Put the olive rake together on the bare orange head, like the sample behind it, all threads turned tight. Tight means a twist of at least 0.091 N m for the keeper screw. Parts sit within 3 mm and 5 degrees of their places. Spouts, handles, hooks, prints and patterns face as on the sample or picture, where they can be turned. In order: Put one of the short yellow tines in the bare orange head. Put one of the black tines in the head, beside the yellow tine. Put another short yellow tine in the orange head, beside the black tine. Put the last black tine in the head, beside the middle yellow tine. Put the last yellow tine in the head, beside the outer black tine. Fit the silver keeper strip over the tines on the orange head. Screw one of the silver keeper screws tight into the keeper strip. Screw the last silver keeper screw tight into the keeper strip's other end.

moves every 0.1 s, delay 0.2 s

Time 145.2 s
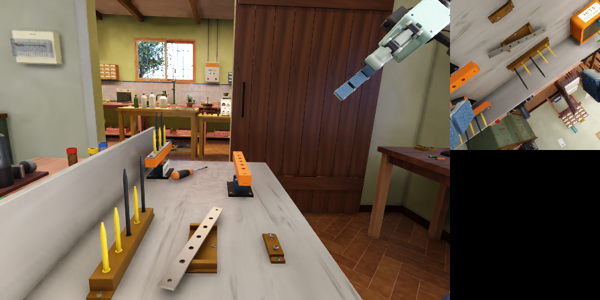C513 R560493367425565487487466407138e622387311

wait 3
Re494500499
hold
Re493500500
hold
R500501500e494500500
Re493501499
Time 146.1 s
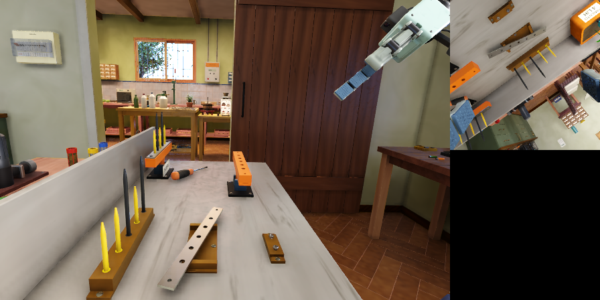C513 R560493366425565487487466407138e619387311

hold
hold
Re496499500
hold
hold
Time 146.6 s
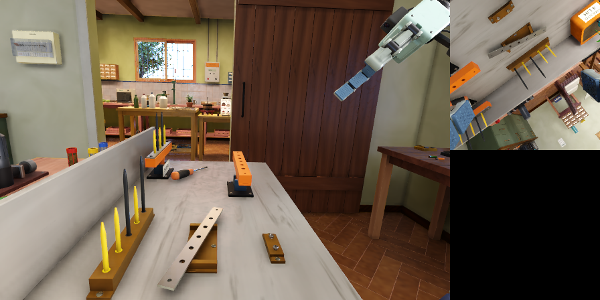C513 R560493366425565487487466407138e617387311

hold
hold
B500498500
B501493500
B503485500
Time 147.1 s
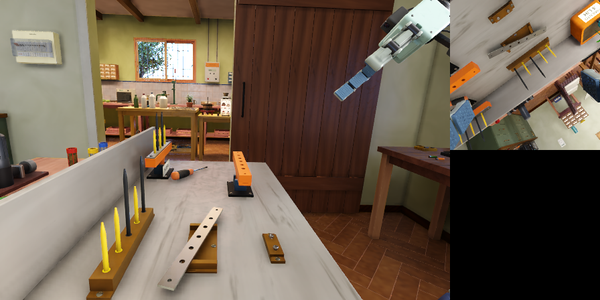C513 R560493366425565487487466407138e616387311

B504477500
B505472500
B506470500
B506470500
B505473500
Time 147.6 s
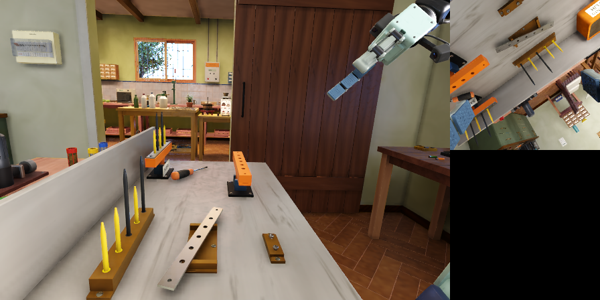C513 R560493377425565487487466407138e616387320

B504478500
B502486500
R500500499
hold
hold
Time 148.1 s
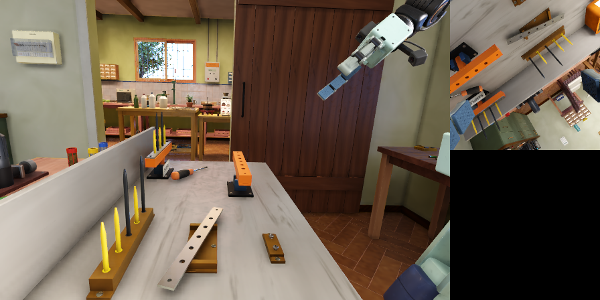C513 R560493390425565487487466407138e616387334

hold
hold
hold
hold
R500505500e500505500
R500513500e500513500
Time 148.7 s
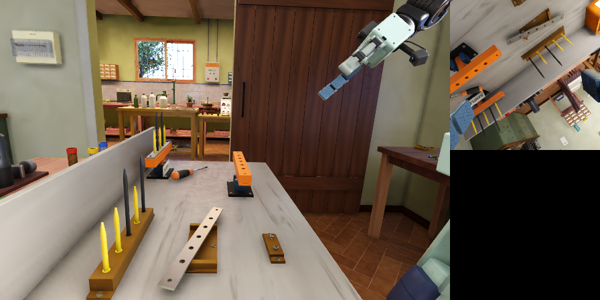C513 R560493389425565487487466407138e616387333

R500521500e501519502
R500525500e501521504
R500525500e501521504
R500521500e500520501
R500516500e499520495
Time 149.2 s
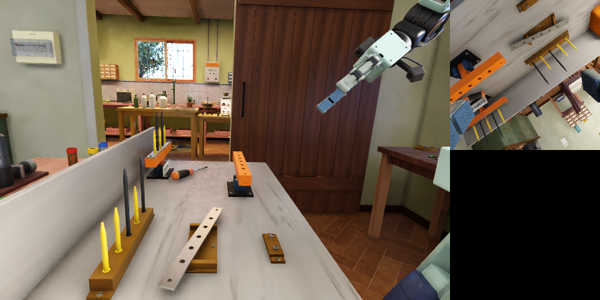C513 R560502389425565487487466407138e616394335

Re498515492
hold
hold
hold
hold
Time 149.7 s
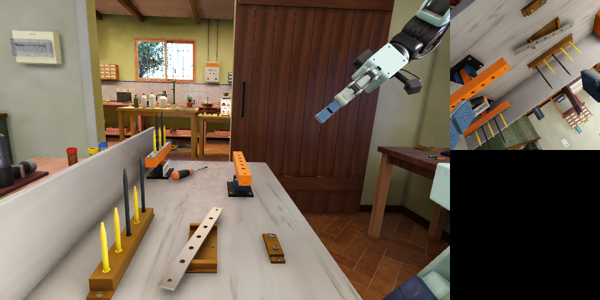C513 R560508389425565487487466407138e616402333

R496502499503497500460
R490503497508494500460
R483505495514490500460
R476508493519485500460
R468511492525479500460
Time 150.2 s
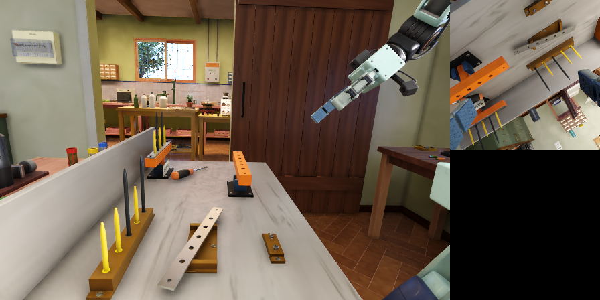C513 R557509388426566488493474404128e616402333

R462512490530475500460
R457513488534471499460
R455514487535469498460
R455514488535468498460
R454513487535467498471
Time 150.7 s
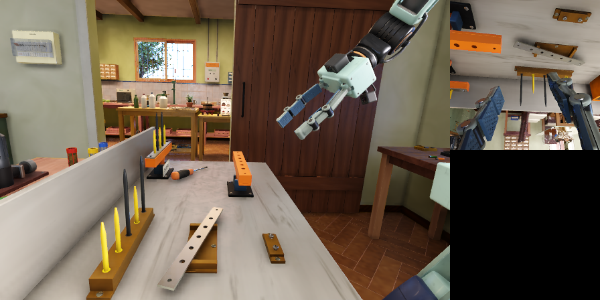C513 R538515382431572491537525411057e616402333

R454513487534466498500
R453513488533466497500
R456512489530468497500e487508544
R460511489528470497500
R462509490525472497500
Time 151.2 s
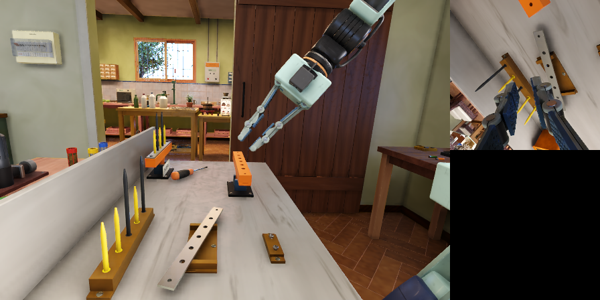C513 R513523375438578497577560477021e612403349

R464508490522474497500e468507507
R467508491521475497500e468507500
R467509492521474497500e466508494
R464510490522472496500e463510489
R462511489523471495500e461512486
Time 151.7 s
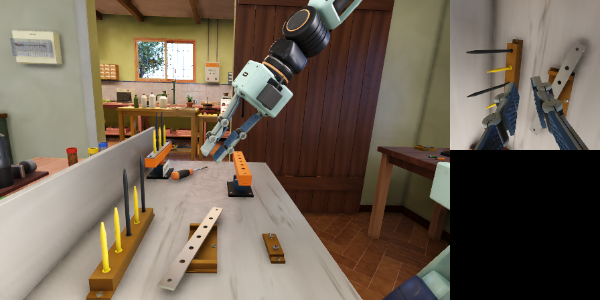C513 R495529370443582501574551544021e597408358

R461512489524469494500e461514484
R461512489524468494500e462516485
R467510490521472494500e469515488
R474508492516478495500e476513491
R482505495511485497500
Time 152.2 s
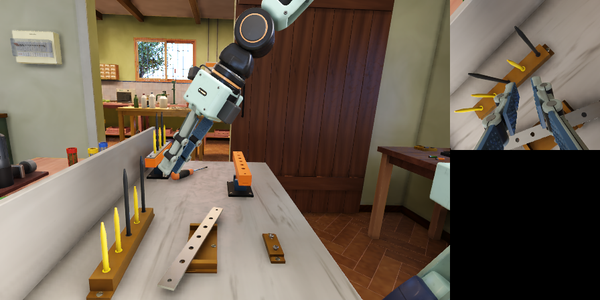C513 R474535364449586506537515592021e577415351

R488503497507490499500
hold
R499501500
R500500500500500500500
hold
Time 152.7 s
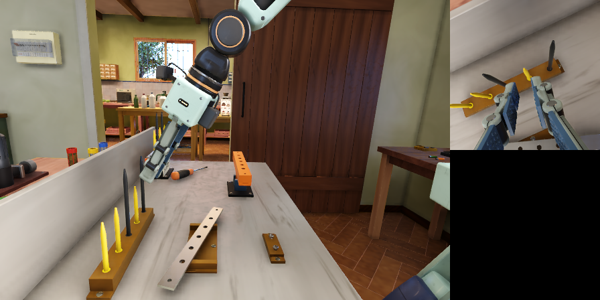C513 R467537362451587509517500599021e569420348

hold
R497506501
R494514502
R490522504
R487527504
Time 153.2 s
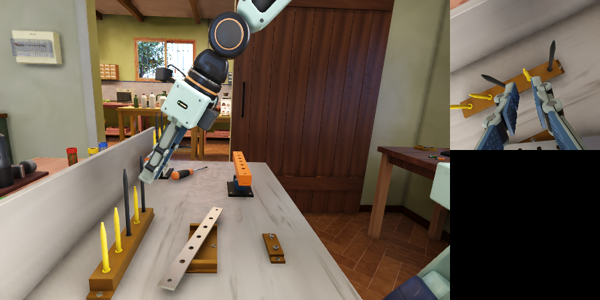C513 R466539362451587509517500599021e568420348

R485529504500499499500
R485526503
R488520503
R492515501
R496508500
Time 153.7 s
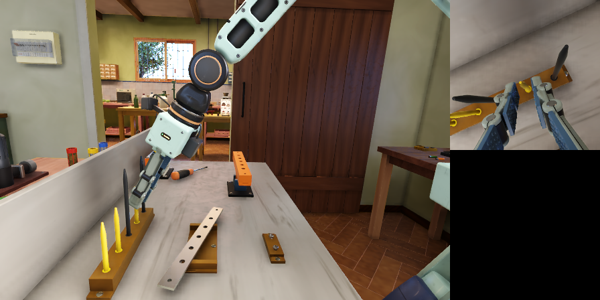C513 R459553364452588508516499599021e557430350

R499503500
hold
R500500500500501500479
hold
hold
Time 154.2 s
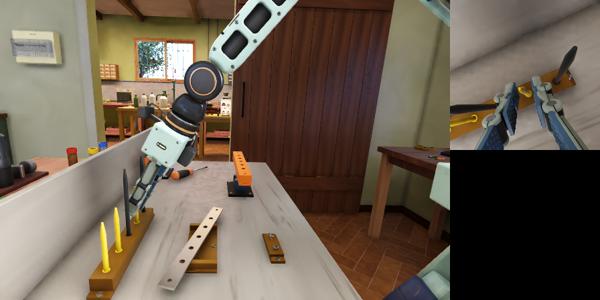C513 R457556364452587508516499599021e554433351

hold
hold
hold
hold
hold
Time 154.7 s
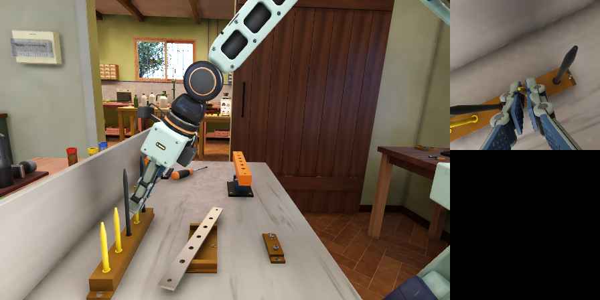C513 R457556364452587509517499599006e554433350

R500493500
R500486500
R501479500
R504476500
R516474499500501500500
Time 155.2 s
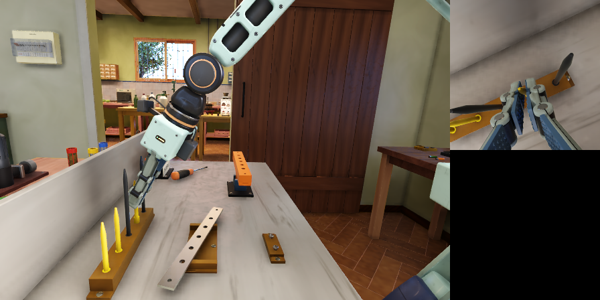C513 R457552364452587509517499599006e555432350

R529475501500502500500
R533480515500502500500
R531488532500502499500
R528493542500502499500
R527493543500502500500
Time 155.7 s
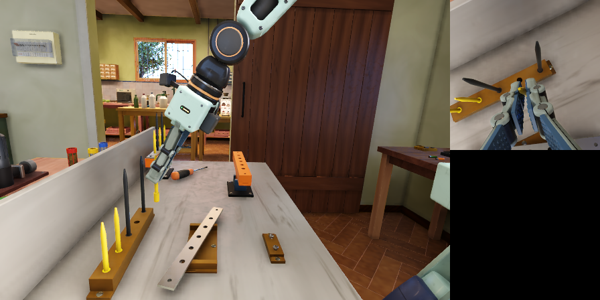C513 R469540369452587510519499598006e567421350

R527492543500502500500
R526492544500502499500
R526492543500502499500
R527493543500502500500
R527493543500502500500
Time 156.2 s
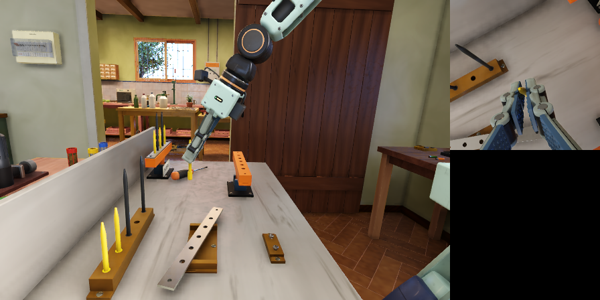C513 R483536392453587512523499597006e579417363

R526493543500503500500
R526492544500503500500
R527492544500502500500
R526493543500502500500
R526493543500502500500
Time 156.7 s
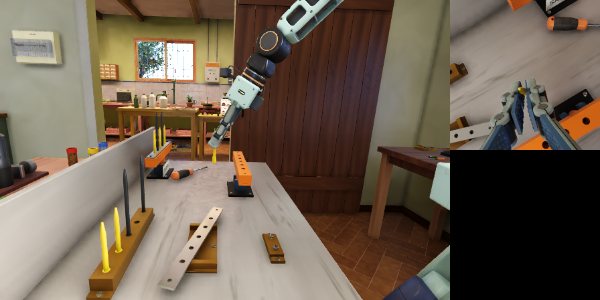C513 R497531416453587513527500596006e592416374

R526493543500502500500
R526493542500502500500
R524495539500503500500
R520499533
R513506521
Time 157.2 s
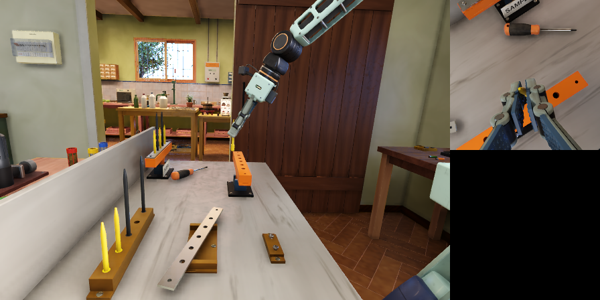C513 R511528439453587515531501595006e602418383

R506511509501501500500
R501509502
hold
hold
hold
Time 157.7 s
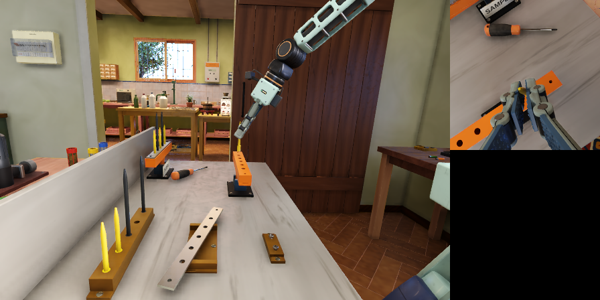C513 R515531447454587516532500595006e605421388

R500501499
R500503499499500500500
R500504500
R500505500
R500506500
R500506499
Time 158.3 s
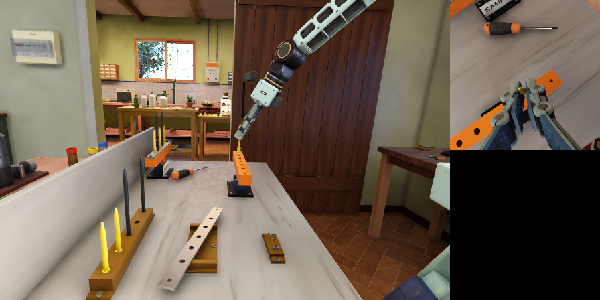C513 R515532447454587515532501595006e605421389

R500505500
R500504500
R500505500
R500505500
R500505500
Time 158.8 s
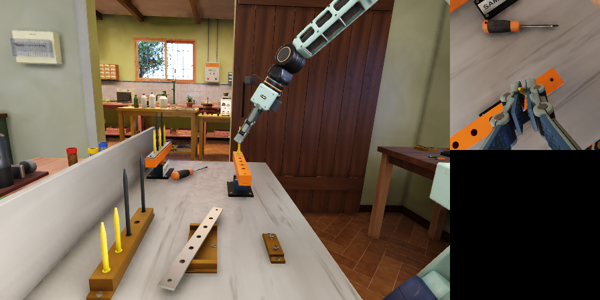C513 R515535446454587515532501595006e604422390

R500505500499500500500
R500506500
R500505500
R500505500
R500505500
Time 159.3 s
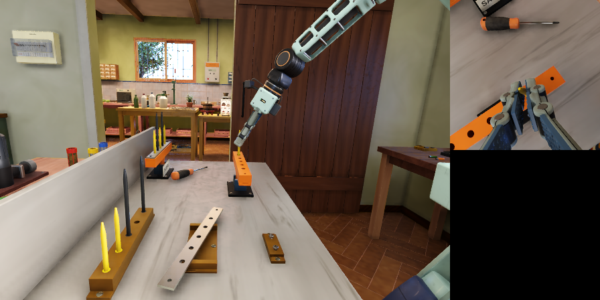C513 R515538446454587515532501595006e604424392

R500504500
hold
hold
R500501500500500500513
hold
hold
